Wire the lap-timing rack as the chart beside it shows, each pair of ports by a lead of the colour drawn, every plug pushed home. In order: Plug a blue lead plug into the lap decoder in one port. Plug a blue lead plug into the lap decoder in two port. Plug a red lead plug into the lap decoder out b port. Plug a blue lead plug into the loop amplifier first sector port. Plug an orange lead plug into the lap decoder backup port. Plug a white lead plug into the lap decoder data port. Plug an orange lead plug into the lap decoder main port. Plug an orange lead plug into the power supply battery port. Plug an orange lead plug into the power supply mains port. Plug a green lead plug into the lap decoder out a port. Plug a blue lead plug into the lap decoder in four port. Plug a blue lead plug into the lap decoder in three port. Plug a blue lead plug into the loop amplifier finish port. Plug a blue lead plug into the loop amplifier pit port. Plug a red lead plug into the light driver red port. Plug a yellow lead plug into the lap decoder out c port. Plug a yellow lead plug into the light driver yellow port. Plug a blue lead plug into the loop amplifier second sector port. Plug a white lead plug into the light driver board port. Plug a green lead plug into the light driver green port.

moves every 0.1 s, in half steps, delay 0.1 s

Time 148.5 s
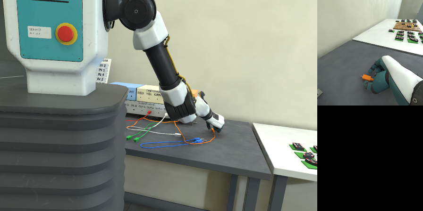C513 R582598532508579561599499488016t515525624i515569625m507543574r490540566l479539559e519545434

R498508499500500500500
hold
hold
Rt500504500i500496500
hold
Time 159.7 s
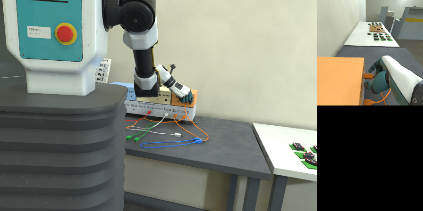C513 R544567549532583545583499444016t514525624i515570625m506544570r490540562l478539556e490534464

R499496497m500500502r500500502
Rr500500502l501500502
Rr500500502
R499494497m500500501r500500502
Rl500500501
R499496497
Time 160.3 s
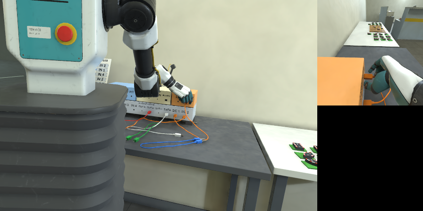C513 R544567549532583545582499443016t515525624i515569625m506544574r490540565l479539559e490535464

R496486486500494500500
R490464468500486500500
R485454451502472501500
R481458447503458499500
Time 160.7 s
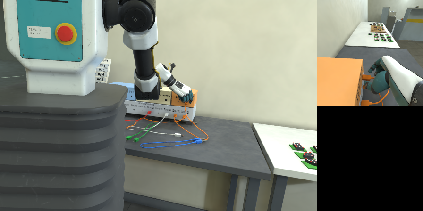C513 R544564547530583546585499447016t515525624i515569625m506543574r490540566l479539560e491538460

R477474454501448498500
R472490463501444498500
R469506470503444499500
R465516472502444501500
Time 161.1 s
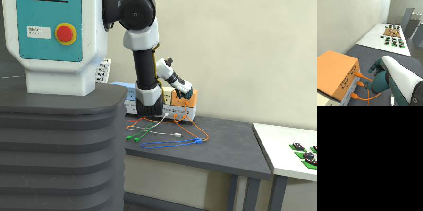C513 R539559538512583555598499480016t515525624i515569625m506543574r490540566l479539560e494549443

R465518472502446501500
R465518472502446501500
R465520472502444501500
R464520474502444501500
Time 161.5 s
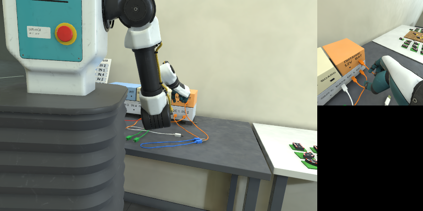C513 R531563532489582556598500519016t515525624i515569625m506543574r490540566l479539560e500554426

R464518474502444501500
R463518476502444501500
R463520476501444503500
R465520477501444503500
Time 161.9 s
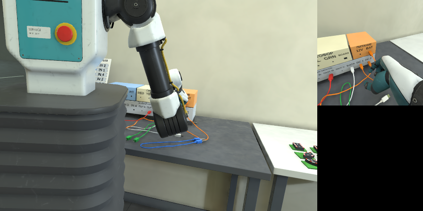C513 R522567527468582548582499557016t515525624i515569625m506543574r490540566l479539560e512553412

R465520477501444503500
R464520478501444503500
R464520478501444503500
R463520480501446503500
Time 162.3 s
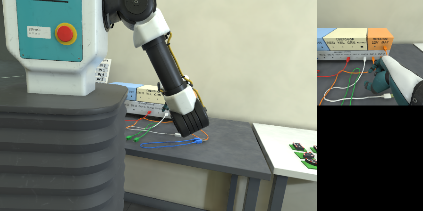C513 R514572521450581531553500585016t515525624i515569625m506543574r490540566l479539560e524547405

R472516485499458502500
R486506492500478500500
hold
hold
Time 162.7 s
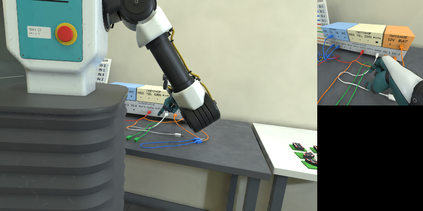C513 R508576517443581516526500597016t515525624i515569625m506543574r490540566l479539560e530544405

R499498502
B498498504
B493493514
B487487528
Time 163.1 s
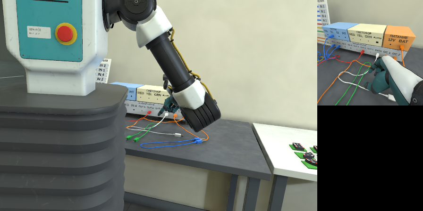C513 R508576518443581515526500597016t515525624i515569625m506543574r490540566l479539560e530543405

B481480540
B476475550
B474472555
B474473556
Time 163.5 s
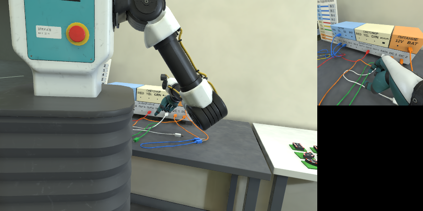C513 R503576518441581509515500599016t515525624i515569625m506543574r490540566l479539560e538543408

B476475552
B481479543
B486485531
B493492516
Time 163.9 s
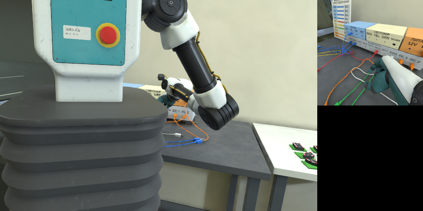C513 R497575516441580501500499600016t515525624i515569625m506543574r490540566l479539560e546544414

B495496510
B489494518
B480489534
B472484548
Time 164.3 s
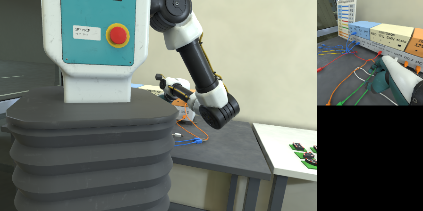C513 R492576516441581497495500600016t515525624i515569625m506543574r490540566l479539560e548544416

B467480558
B465478560
B467479558
B472483550
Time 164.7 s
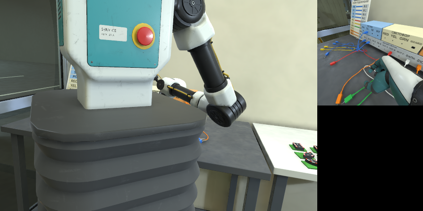C513 R485576509442580488479500598016t515525624i515569625m506543574r490540566l479539560e555543420

B479488537
B489494519
hold
hold
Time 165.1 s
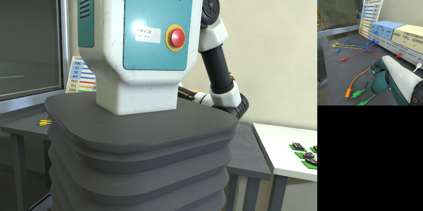C513 R479576505443580482469499595016t515525624i515569625m506543574r490540566l479539560e558544423

hold
hold
hold
hold
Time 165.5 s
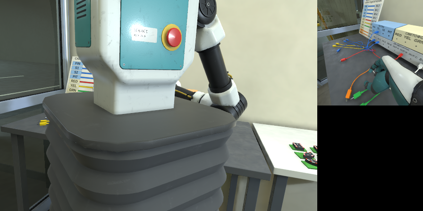C513 R478576505444581482469500595016t515525624i515569625m506543574r490540566l479539560e558543423

hold
hold
R496500498500496500500
R497508496500478500500
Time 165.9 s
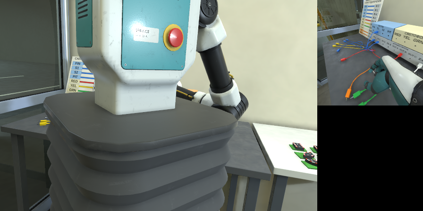C513 R478576505444581482469500595016t515525624i515569625m506543574r490540566l479539560e558543423

R497516496500460500500
R490518497500448500500
R479516493497444501500
R471516491497442501500
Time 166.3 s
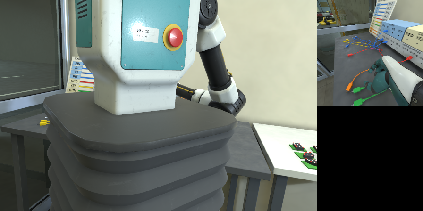C513 R478579504450580468446500584016t515525624i515569625m506543574r490540566l479539560e557541430

R469516490500442500500
R471516491500442500500
R473516490500442500500
R472516489500442500500
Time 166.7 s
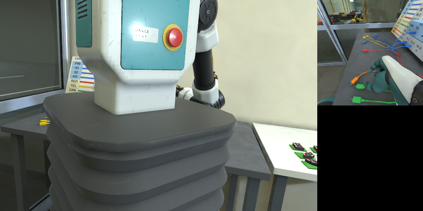C513 R473583502464580452420500560016t515525624i515569625m506543574r490540566l479539560e541543440

R472516489500442500500
R471514487498442499500
R473512488498446499500
R482506491500466500500
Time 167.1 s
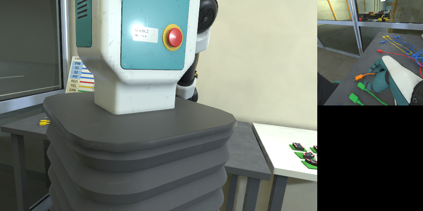C513 R468587499490579439401500517016t515525624i515569625m506543574r490540566l479539560e519539451

R495500493
R503498495501498498500
hold
hold
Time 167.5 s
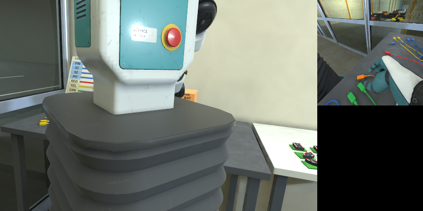C513 R466589498499579438400500501016t515525624i515569625m506543574r490540566l479539560e511535455

R489508492502494501500t501499500
R480518487502488501500t501504499i501494499m500500499r500500499l500500499
R475524484500486500500t500502500i500497500m499500500r499500500l501500500
R478524486501486498500t500506499i500494498m500500499r500500499l500500499
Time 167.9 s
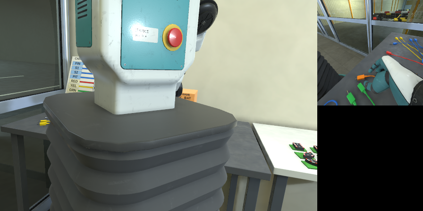C513 R464591497502579438400500497015t515526624i516568625m506543574r490540566l478539559e507534456

R486526484501490498500t499500501i499501500m500500501r500500501l500500501
R496526482t500504499i500495499m500500499r500500499l500500499
R500522487t500497501i500504501m500500501r500500501l500500501
R502514492502500501500t500498501i500502501
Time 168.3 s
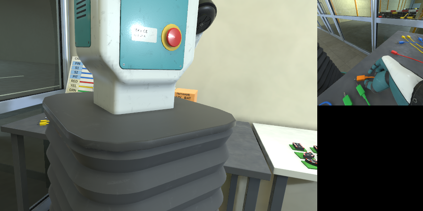C513 R461596495506579439400501490010t515529624i515565624m506543574r490540566l478539559e500530458

R501506489
R501502480
R506500476
R511498476
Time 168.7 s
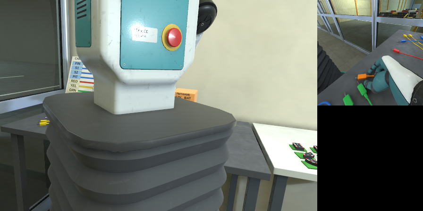C513 R462600493506579439400500490012t515527625i515567625m506543574r490540566l478539560e501532456

hold
R504498493
Rt499498500
hold
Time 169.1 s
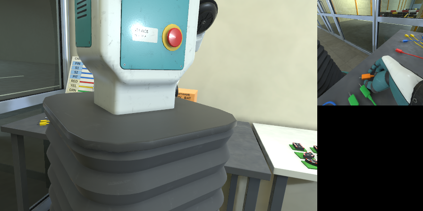C513 R463600490506579439400500490012t516528624i515567625m506543574r490540566l478539560e504536453

R500498496t499505500i500495500
Rt499505500
Ri500495500
Rt499505500i500494500
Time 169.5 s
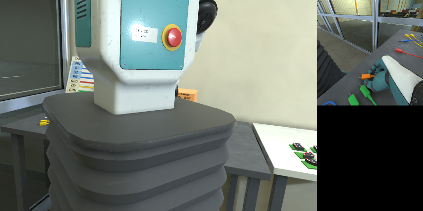C513 R463600490506579439400500490009t516529625i515564626m506543574r490540566l478539560e505536453

Rt499501499i500498499
Rt500508497i501492497m500500499r500500498l501500499
Rt500515495i502486495m500500497r500500497l501500497
Rt500513496i502489496r500500497
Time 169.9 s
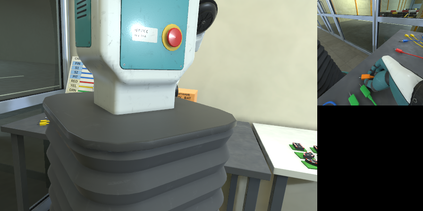C513 R463600490506579439400500490006t516531625i515561626m506543574r490540566l478539560e505536453

Rt500508498i501494498m500500497r500500497l501500497
Rm500500497r500500497
Rm500500497r500500497l501500498
Rm500500497r500500497l500500498
hold
R499492497t499509498i501492498m500500497r500501497l500500498
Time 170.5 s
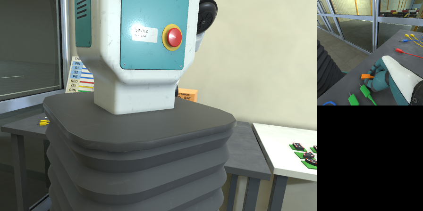C513 R463600490506579439400500490004t516533624i516560625m506544569r490540560l479539555e505537453

R501466498t500512497i502489497m500500497l500501498
R503438499t500512496m500500497
R506426501t501513496i502487496m500500497r500501499l500501499
R511430506500504500500t501516495i502485495m500501498l500501499
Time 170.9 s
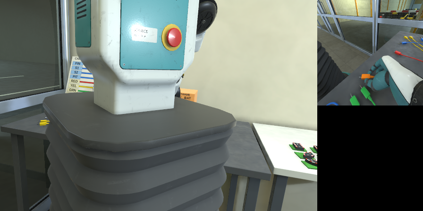C513 R463596490506579439400500490004t516533624i516560625m507544565r490541558l479540553e507539451

R513434509500522500500t501518494i503482493r499501499
R518436509500542500500t502521492i504479491r499501499l500501499
R521438507502552501500t502523491i504477490
R520438506502558501500t502526489i503475488r500501499
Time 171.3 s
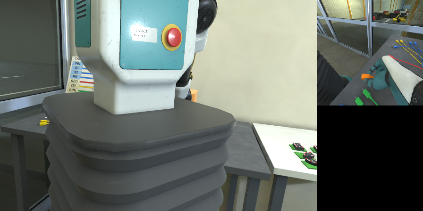C513 R465581492497580440400501505003t516534624i517560625m507545563r490542556l478541551e520542448

R517438507502558501500t503527489i503474488
R516438509502560501500
R514440512496560503500r500501500
R517446516489558508500
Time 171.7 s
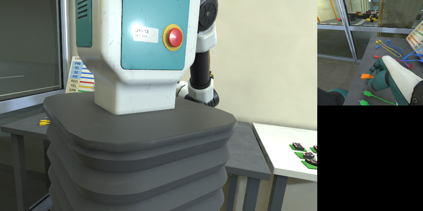C513 R469568494474581448411500545003t516534624i516559625m507545563r490543556l478542551e542542441

R523454521488558510500
R528462524490558510500
R532472529493558510500
R537480533496560507500
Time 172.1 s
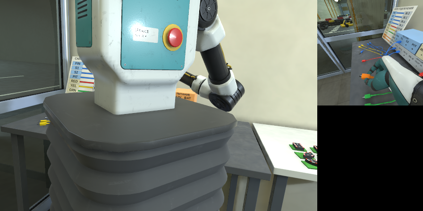C513 R473558499449576459437500577003t516534624i516559625m507545563r490543556l478542551e562533437

R540486535497560505500
R540488535500558504500
R540490535500558504500
R540490535500558504500
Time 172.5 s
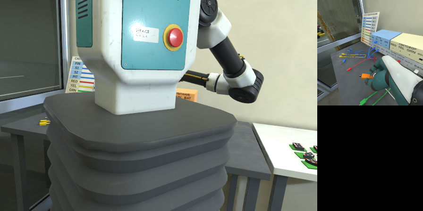C513 R481555507433572482474500597003t516534624i516559625m507545563r490543556l478542551e574525432

R544490537500560504500
R545490535500560504500
R548492533502560505500
R550492529502560505500
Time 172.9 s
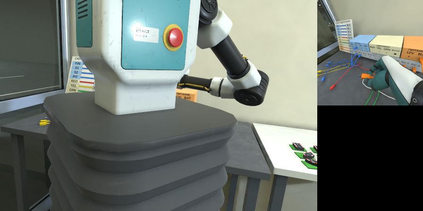C513 R490553515429570511515500599003t516534624i516559625m507545563r490543556l478542551e576527427

R554492527502560505500
R555492525503562504500
R557494521503562504500
R557494517503560504500
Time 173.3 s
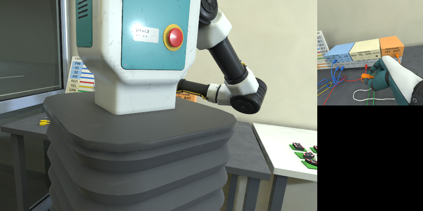C513 R501551522437566541554500584003t516534624i516559625m507545563r490543556l478542551e571534423

R559492516504560505500
R561494512505562503500
R564494512505562503500
R559494509504558502500
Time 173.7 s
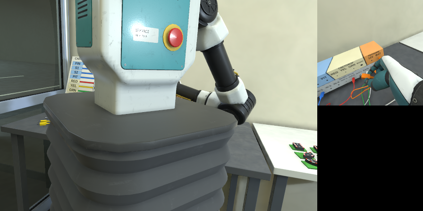C513 R513549526454563563581500559003t516534624i516559625m507545563r490543556l478542551e562542421

R537496506502538501500
hold
Rt501524490i504478490
R499498497t500516494i503485495m500500499
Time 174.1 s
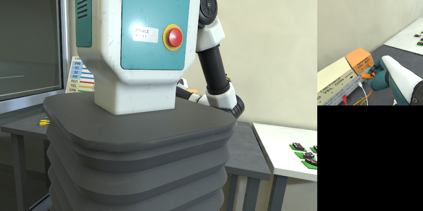C513 R524549528476561576595500530003t517534624i516559625m507545563r490543556l478542551e555546422

Rt500512496i501489496
Ri498488496
R498498499
R497498501
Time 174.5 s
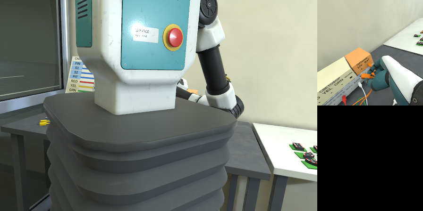C513 R524549528476561576595500530004t517534624i516560625m507545562r490543556l478542551e555546422

hold
R498498499
hold
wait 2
B505505495
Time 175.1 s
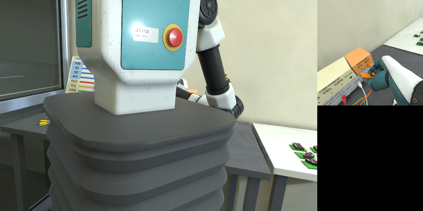C513 R524549528476561576595500530004t517534624i515560625m507545562r490543556l478542551e554546422

B516515485
B528525473
B537533465
B541537461
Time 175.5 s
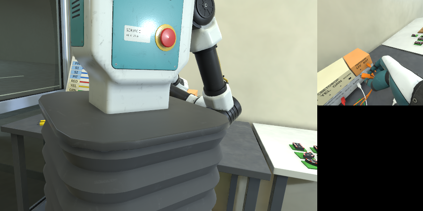C513 R524549527479561577597501526003t517534624i515560625m507545562r490543556l478542551e548547421

B542538460
B538534464
B530527471
B519517481
